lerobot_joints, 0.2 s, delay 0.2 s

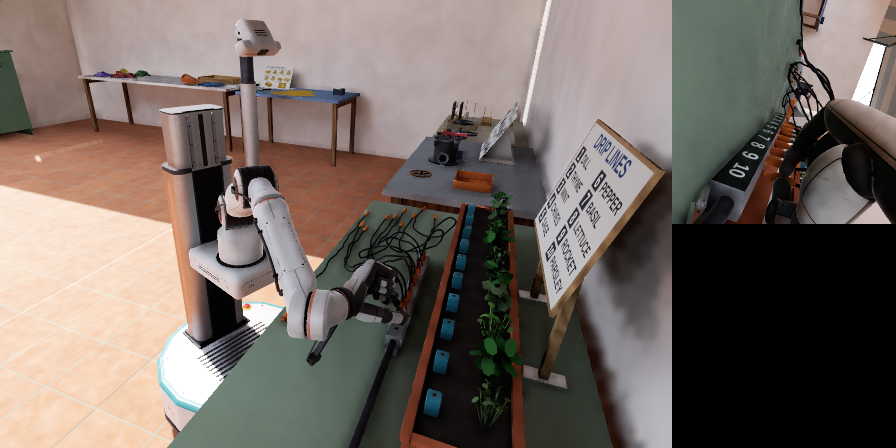R joints 24 52 57 14 137 117, 739 -23 867, 57 74 -37, -78 62 4, 0, tips 26 52 154, 26 79 157, 9 64 89, -14 61 79, -31 59 72. Torso joints 306. Base. Camera 1108 -687 1420, -60 68 -43, 74 67 3
{"j1.pos": 24.3, "j2.pos": 52.4, "j3.pos": 57.0, "j4.pos": 13.9, "j5.pos": 137.0, "j6.pos": 116.8, "grip.pos": 0, "thumb_x.pos": 26.0, "thumb_y.pos": 52.4, "thumb_z.pos": 154.5, "index_x.pos": 26.0, "index_y.pos": 78.6, "index_z.pos": 157.2, "middle_x.pos": 9.2, "middle_y.pos": 64.2, "middle_z.pos": 88.6, "ring_x.pos": -14.4, "ring_y.pos": 61.2, "ring_z.pos": 79.1, "little_x.pos": -31.1, "little_y.pos": 59.1, "little_z.pos": 72.2, "t1.pos": 306.0, "forward.pos": 0.0, "left.pos": 0.0, "turn_left.pos": 0.0}

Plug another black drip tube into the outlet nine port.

{"j1.pos": 24.9, "j2.pos": 54.1, "j3.pos": 57.3, "j4.pos": 15.1, "j5.pos": 139.2, "j6.pos": 114.3, "grip.pos": 0, "thumb_x.pos": 25.0, "thumb_y.pos": 57.5, "thumb_z.pos": 152.5, "index_x.pos": 26.9, "index_y.pos": 73.4, "index_z.pos": 154.8, "middle_x.pos": 9.2, "middle_y.pos": 63.7, "middle_z.pos": 89.0, "ring_x.pos": -14.6, "ring_y.pos": 61.6, "ring_z.pos": 78.4, "little_x.pos": -30.1, "little_y.pos": 58.8, "little_z.pos": 72.8, "t1.pos": 306.0, "forward.pos": -0.1, "left.pos": -0.1, "turn_left.pos": 0.0}
